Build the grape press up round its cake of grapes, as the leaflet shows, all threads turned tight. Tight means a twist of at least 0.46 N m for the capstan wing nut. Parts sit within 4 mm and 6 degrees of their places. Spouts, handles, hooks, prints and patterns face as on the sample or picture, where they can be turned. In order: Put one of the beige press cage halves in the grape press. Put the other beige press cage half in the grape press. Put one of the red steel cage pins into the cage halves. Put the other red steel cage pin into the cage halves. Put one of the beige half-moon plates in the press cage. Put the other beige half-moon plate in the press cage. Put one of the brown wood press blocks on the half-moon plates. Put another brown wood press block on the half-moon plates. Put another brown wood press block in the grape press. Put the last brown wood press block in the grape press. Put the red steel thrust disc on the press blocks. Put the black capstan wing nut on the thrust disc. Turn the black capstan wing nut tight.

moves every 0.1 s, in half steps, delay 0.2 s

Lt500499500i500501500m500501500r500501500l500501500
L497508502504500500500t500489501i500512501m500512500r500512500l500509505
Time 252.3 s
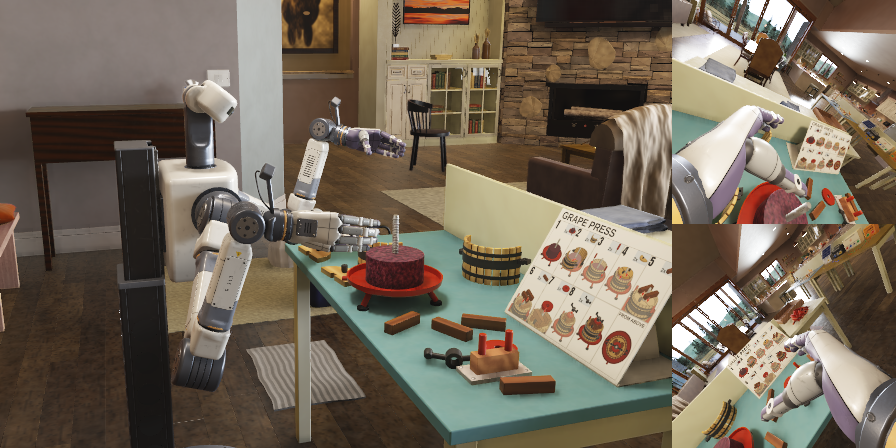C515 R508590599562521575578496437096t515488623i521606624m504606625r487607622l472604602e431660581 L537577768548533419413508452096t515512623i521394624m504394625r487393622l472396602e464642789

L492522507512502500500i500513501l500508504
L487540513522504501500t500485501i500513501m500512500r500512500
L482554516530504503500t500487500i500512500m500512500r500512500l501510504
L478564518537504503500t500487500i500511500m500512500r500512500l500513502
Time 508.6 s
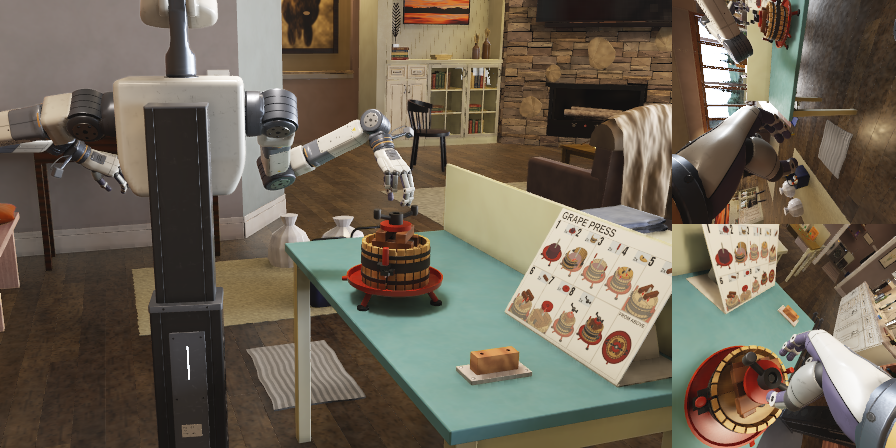C515 R543605725500600499547500412060t515509624i524584625m506584625r490540567l479539559e457592758 L335608773510578562401502513032t515477625i523430625m507429626r490460566l478461560e269558678

R499522503503484501500e491530477
R498536501502478499500e485548460
R498544501502478499500e484556451
R500542500500484500500e488550453
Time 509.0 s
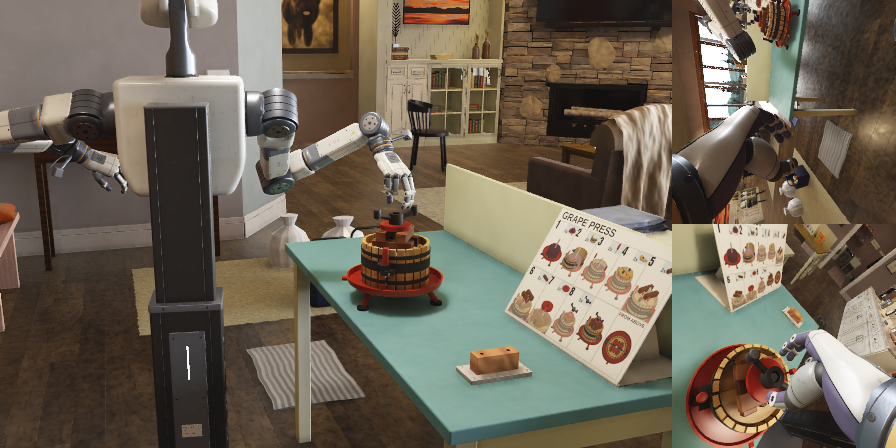C515 R543609726499600500555501416060t515509624i524584625m506584625r490540567l479539559e455597754 L335608773510578562401502513032t515477625i523430625m507429626r490460566l478461560e269558678

R500534500500492500500e493536465
R500518500e498520480
hold
hold
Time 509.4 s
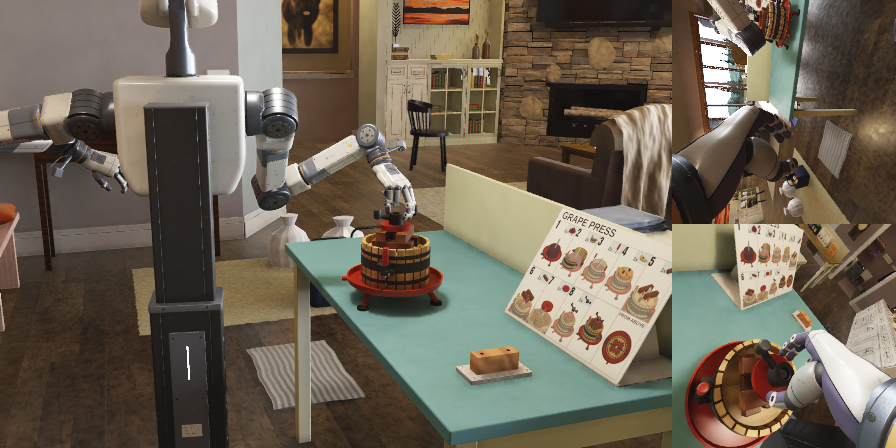C515 R543616726500600500561501421060t515509624i524584625m506584625r490540567l479539559e454605747 L335608773510578562401502513032t515477625i523430625m507429626r490460566l478461560e269558678

R500500500
hold
R501500502500508500500e509506495
R502500499500522500500e526518484
R502500499500534500500e535516488
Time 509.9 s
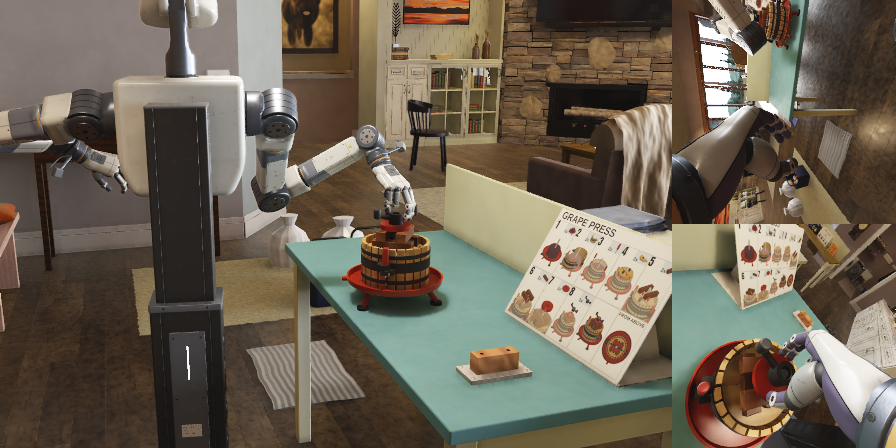C515 R543616726500600501561501420060t515509624i524584625m506584625r490540567l479539559e454605746 L335608773510578562401502513032t515477625i523430625m507429626r490460566l478461560e269558678

R502500496500540500500
R502500499500542500500e523478526
R502500499500540500500e515462540
R500500500500540500500e514452546
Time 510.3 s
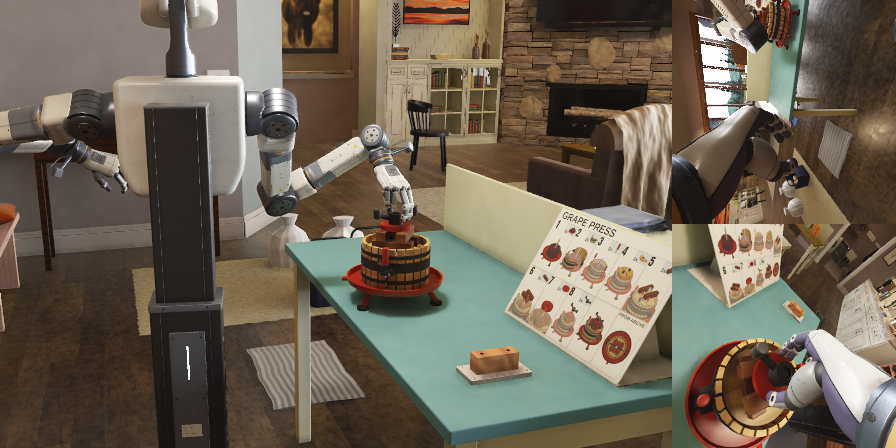C515 R543616725500600501540501408060t515509624i524584625m506584625r490540567l479539559e460606747 L335608773510578562401502513032t515477625i523430625m507429626r490460566l478461560e269558678

R499498498500540500500e512442551
R501500497500540500500e516444546
R501500497500540500500e520444541
R501500497498542501500e523436542
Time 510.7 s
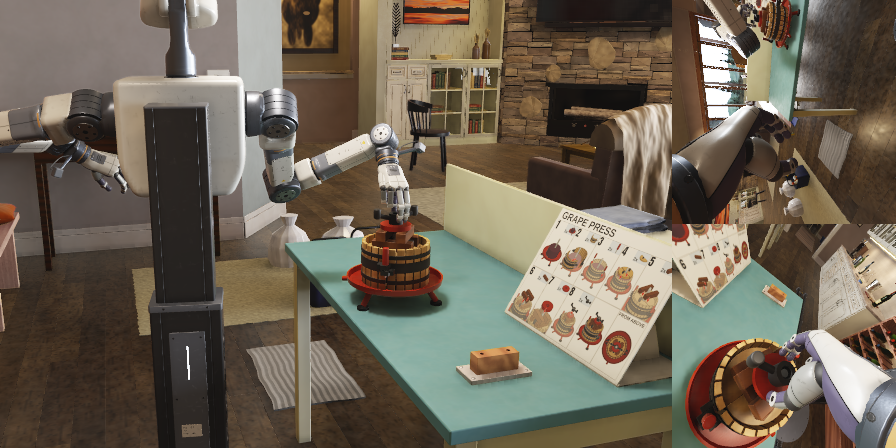C515 R543616725500600501513501401060t515509624i524584625m506584625r490540567l479539559e462595756 L335608773510578562401502513032t515477625i523430625m507429626r490460566l478461560e269558678

R499500498499540503500e526436538
R499500498500540500500e529442532
R501500497500540500500e530438531
R501500497500540500500e534432529
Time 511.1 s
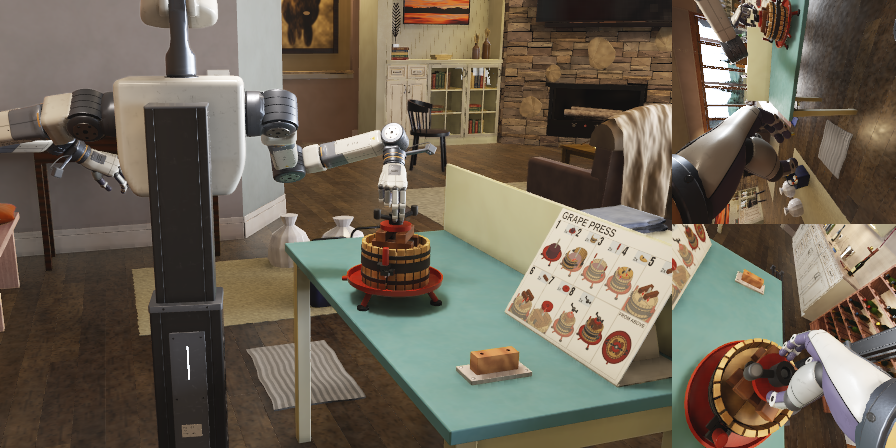C515 R543616725499600500485500401060t515509624i524584625m506584625r490540567l479539559e467583764 L335608773510578562401502513032t515477625i523430625m507429626r490460566l478461560e269558678

R501500497500540500500e537438522
R498500497500540500500e536440518
R499500498500540500500e538448512
R499500498500540500500e543444509
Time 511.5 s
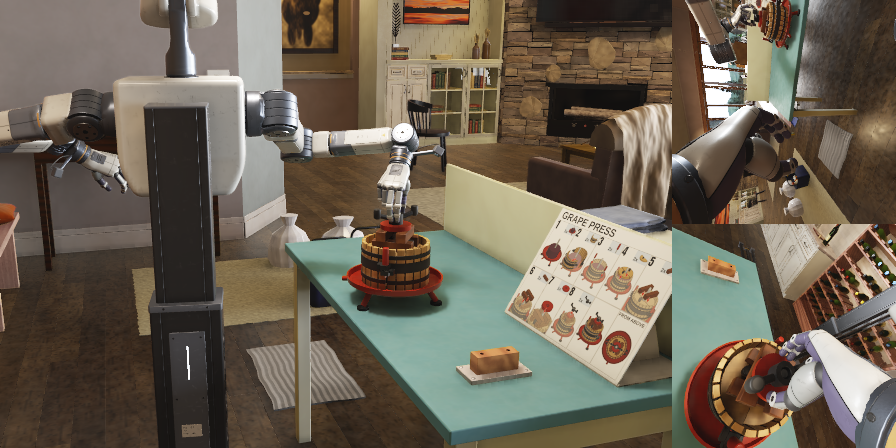C515 R544616724500600501458500409060t515509624i524584625m506584625r490540567l479539559e474571769 L335608773510578562401502513032t515477625i523430625m507429626r490460566l478461560e269558678

R499500498500540500500e543450505
R499500498500540500500e540446504
R499500498500540500500e542450500
R498500497501542502500e547444497
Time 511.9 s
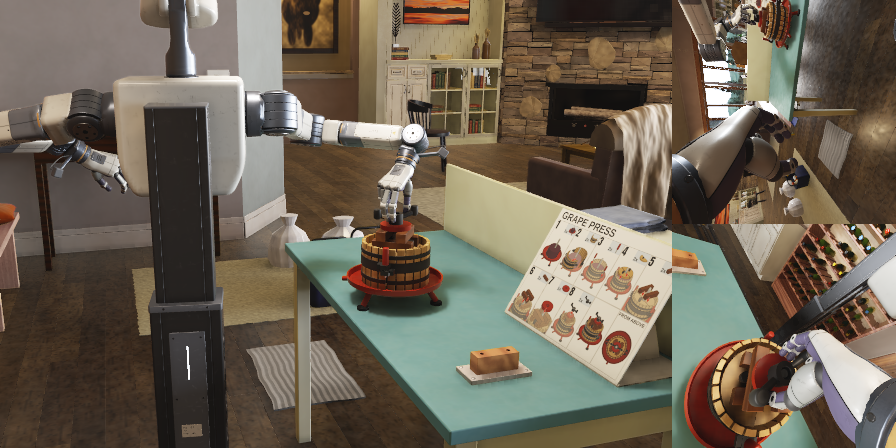C515 R543616724500600501434500425060t515509624i524584625m506584625r490540567l479539559e482560770 L335608773510578562401502513032t515477625i523430625m507429626r490460566l478461560e269558678

R496500498501542502500t502501500
R497500499500540500500e541458491
R497500499500540500500t504502500e539454491
R497498499500542500500t506503500m498499500
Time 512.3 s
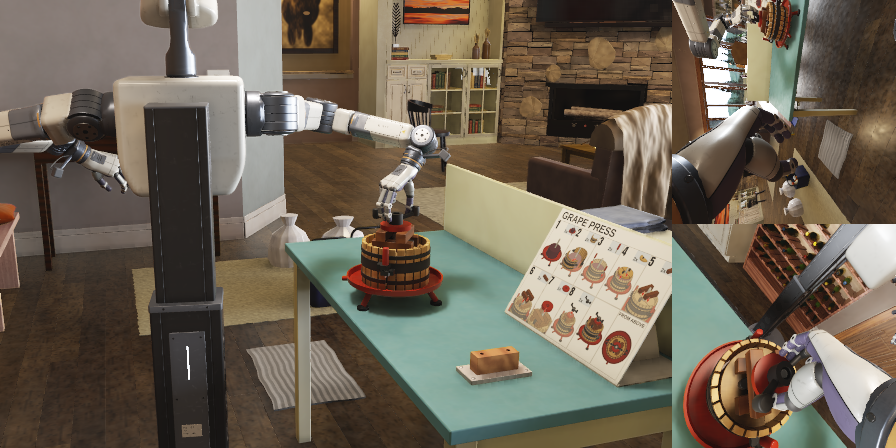C515 R543616723500600501416500446061t511508624i524584625m507585625r490540567l479539559e490551769 L335608773510578562401502513032t515477625i523430625m507429626r490460566l478461560e269558678

R497498499500542500500t508503501e539462488
R496498500500544500500e537456484
R496498500501544502500t512504501m497498500 Le500502500
R496498500501538502500t511503501i500499500m496498500
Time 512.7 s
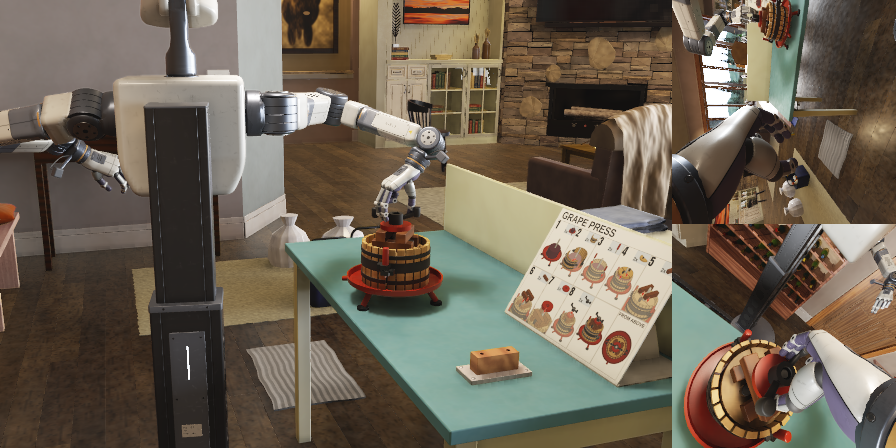C515 R543616723500600500405500470062t508508624i524584625m509586625r490540567l479539559e498543767 L335608773510578562401502513032t515477625i523430625m507429626r490460566l478461560e269558678

Rt510508501i500496500m496496500r500500498
Rt510515500i499493500m495493499r500500497l501500498
Rt511517500i499493500m495492499
Rt511514500i499497500r500500497l501500497
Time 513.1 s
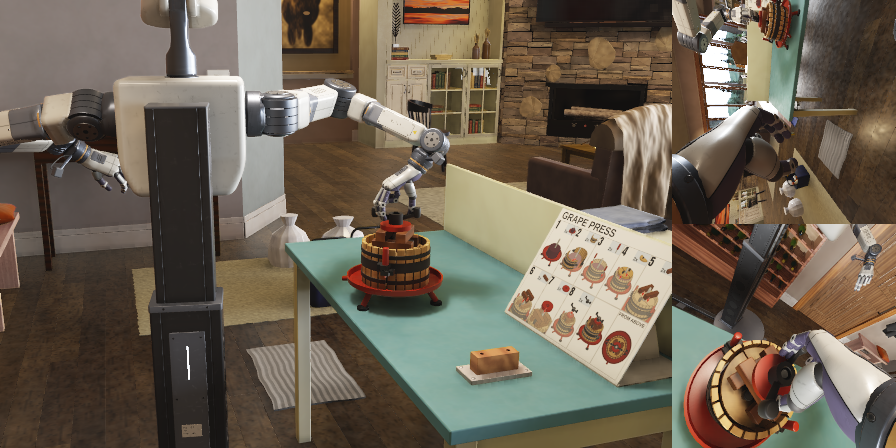C515 R542616723500600500401500485059t504509623i524582625m511585626r490540566l479539559e501541765 L335608773510578562401502513032t515477625i523430625m507429626r490460566l478461560e269558678

Rt511511501i500501500m496494499
R498498504500500500500t511507501i500504500m496496499r500500499l500500499
R498496504500490500500t511501501i501507500m496499499r500500502l500500501
R499492503500480500500t511497501i500508500m496502500r500501503l500500502
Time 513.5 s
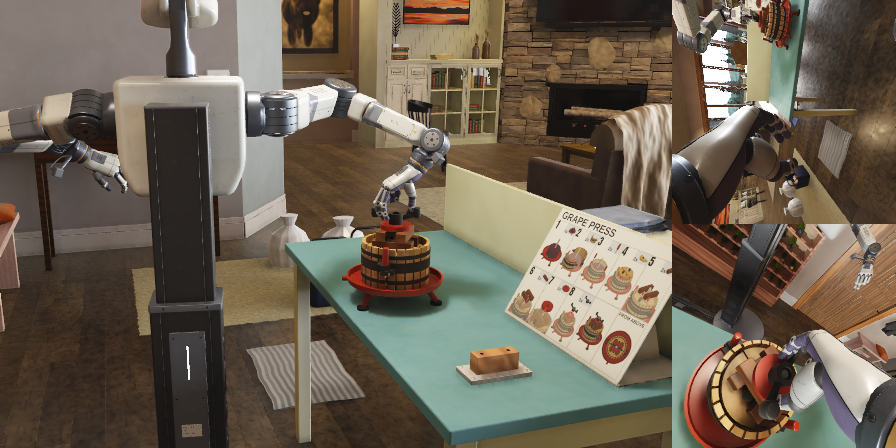C515 R542616723500600501401500486056t504510623i523578625m511585625r490540562l479539556e500541765 L335608773510578562401502513032t515477625i523430625m507429626r490460566l478461560e269558678

R499484503501472502500t510497501i500507500r500501503
R498464501501470502500t509497501m497502500r500500502l500500502
R498446504500472500500t508498500m497501500
R495438522500480500500t503499500m498500500
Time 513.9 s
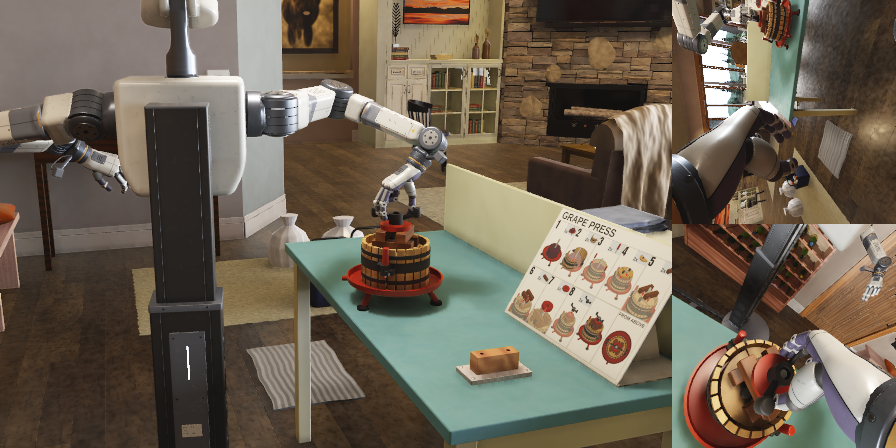C515 R543615724500600501405500469064t513507624i523586625m508587626r490541565l479539558e496540767 L335608773510578562401502513032t515477625i523430625m507429626r490460566l478461560e269558678

R489438547500488500500t499500500m499500500e465448507
R482446574e456432505
R474458593t498501500e450448507
R470476605e451476508
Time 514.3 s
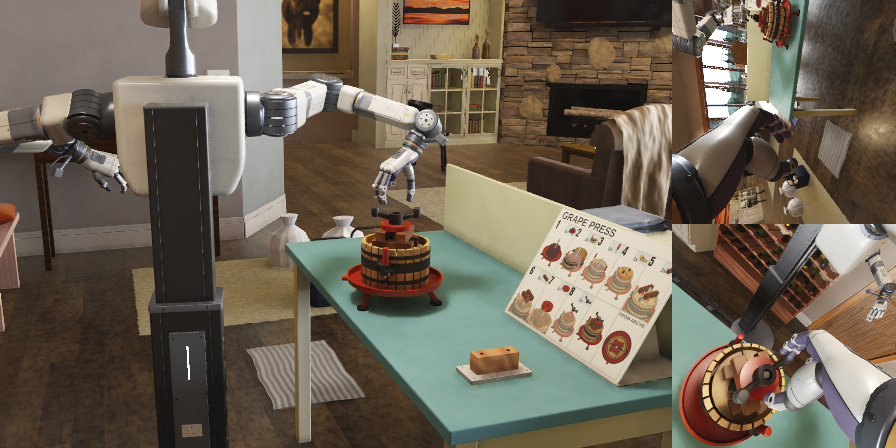C515 R541602730500600501409500458066t517506625i523587625m506587625r491540566l479539559e489531769 L335608773510578562401502513032t515477625i523430625m507429626r490460566l478461560e269558678

R468494606e454492509
R469512600e463504508
R475522590e472514508
R481524570e484514505
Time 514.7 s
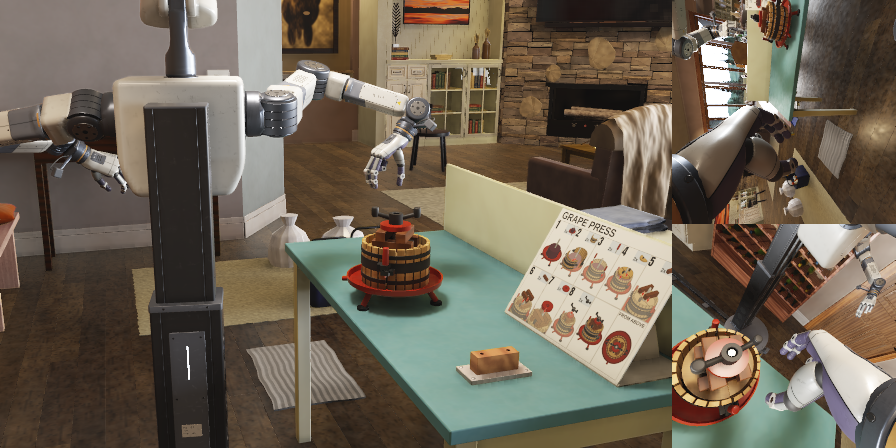C515 R535598750500600501409500457065t516507625i523587625m506587625r491540566l479539559e479528771 L334608773510578562401502513032t515477625i523430625m507429626r490460566l478461560e269558678

R487518545
R494510520
R498502508
hold
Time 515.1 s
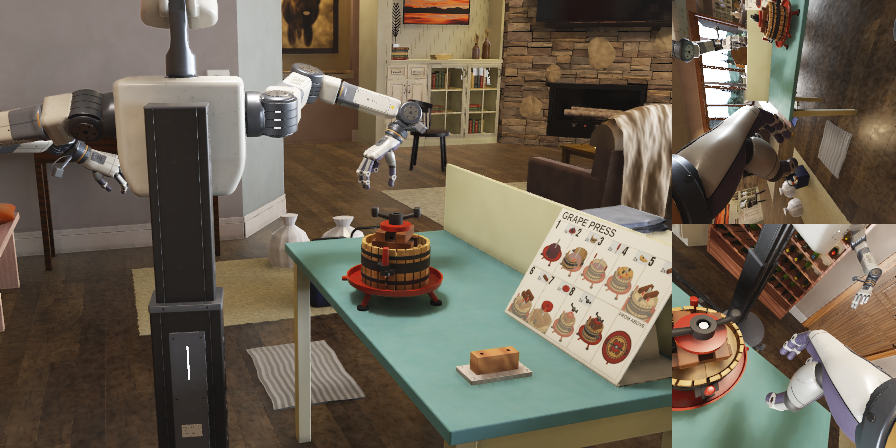C515 R531602763500600500409500458065t516507625i523587625m506587625r491540566l479539559e477531772 L335608773510578562401502513032t515477625i523430625m507429626r490460566l478461560e269558678

R500500500500500500500
hold
hold
hold
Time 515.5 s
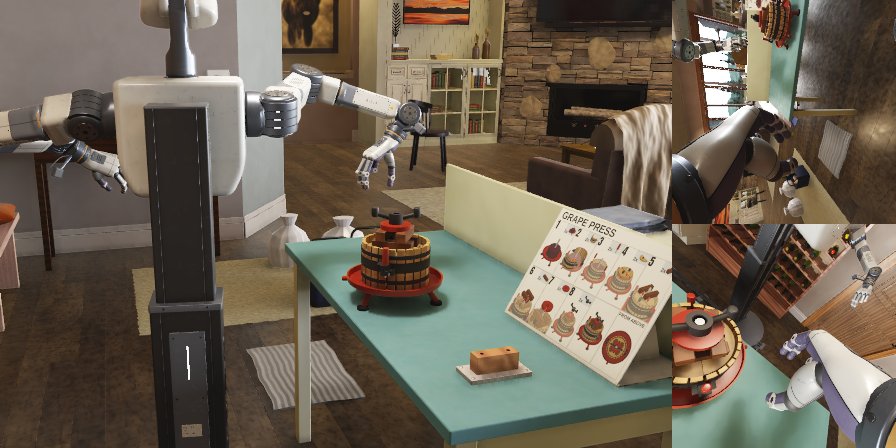C515 R531603763500600501409500458065t516507625i523587625m506587625r491540566l479539559e477531772 L335608773510578562401502513032t515477625i523430625m507429626r490460566l478461560e269558678

hold
hold
hold
hold
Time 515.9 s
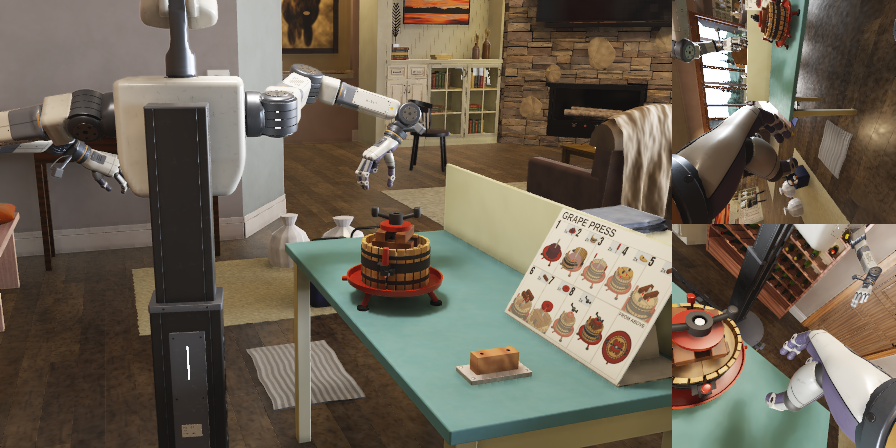C515 R531603763500600501409500458065t516507625i523587625m506587625r491540566l479539559e477531772 L335608773510578562401502513032t515477625i523430625m507429626r490460566l478461560e269558678

hold
hold
hold
hold
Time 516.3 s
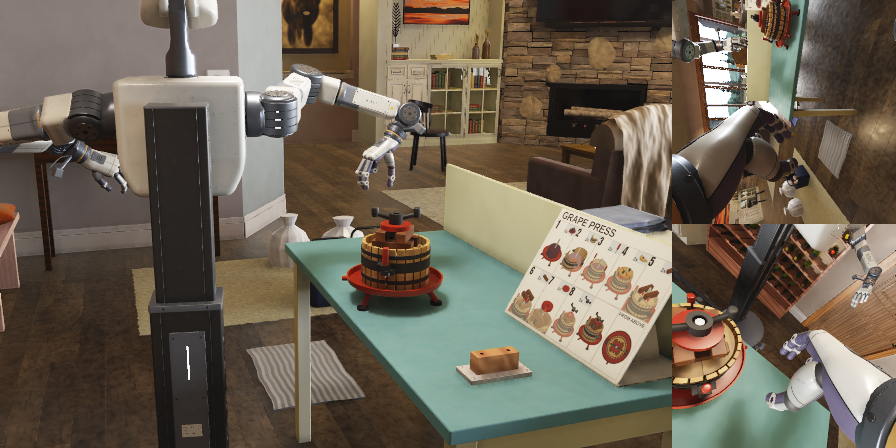C515 R531603763500600501409500458065t516507625i523587625m506587625r491540566l479539559e477531772 L335608773510578562401502513032t515477625i523430625m507429626r490460566l478461560e269558678

done
